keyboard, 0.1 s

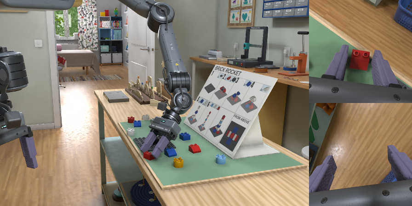R -305 301 614, 12 99 2, -54 8 -84, 94. L -14 401 980, -53 67 -52, -70 0 71, 44. Base. Camera 1235, 0 23 97, 100 0 0

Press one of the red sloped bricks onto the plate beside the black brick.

L> x40
